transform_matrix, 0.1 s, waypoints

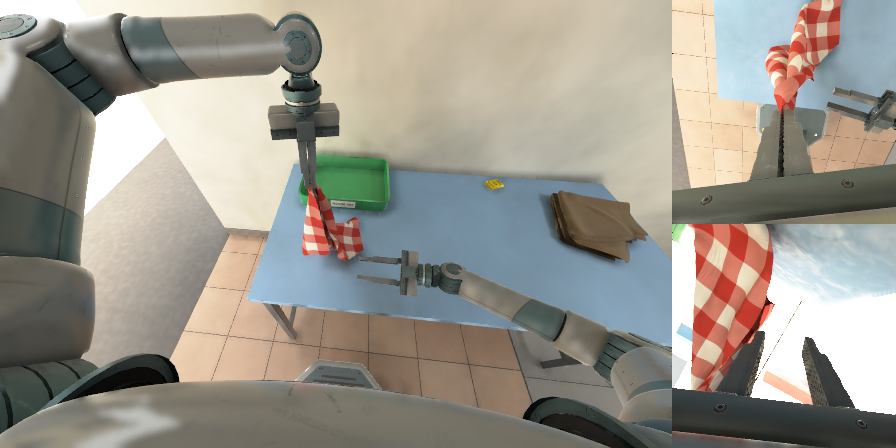R 461 -48 129, 13 97 -19, -93 5 -37, 46. L 527 103 418, -11 0 -99, 25 -97 -3, 2. Base. Head 5 52. Camera 130 6 778, 61 5 -79, 9 -100 0
right matrix: 0.350 -0.928 0.132 0.461 -0.226 0.053 0.973 -0.048 -0.909 -0.370 -0.192 0.129; gripper: 0.046
left matrix: 0.963 0.246 -0.107 0.527 0.248 -0.969 0.001 0.103 -0.103 -0.028 -0.994 0.418; gripper: 0.002
base: 0.000 0.000 0.000
head: 0.089 0.909

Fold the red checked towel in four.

right matrix: 0.264 -0.947 0.184 0.461 -0.220 0.126 0.967 -0.038 -0.939 -0.296 -0.175 0.126; gripper: 0.045
left matrix: 0.960 0.259 -0.103 0.528 0.260 -0.966 0.001 0.103 -0.099 -0.028 -0.995 0.417; gripper: 0.000
head: 0.098 0.907
